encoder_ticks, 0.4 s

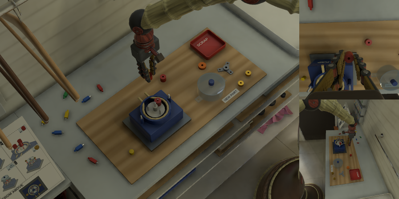R joints -22 51 20 61 0 49 30, 713 275 147, -2 0 -100, -15 -99 1, 22. Torso joints 327. Camera -20 1000 1563, 39 -38 -84, -76 -64 -7
1800,2627,2271,2744,2051,2606,2395,22,327

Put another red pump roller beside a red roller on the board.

1820,2735,2267,2668,2047,2571,2377,15,327
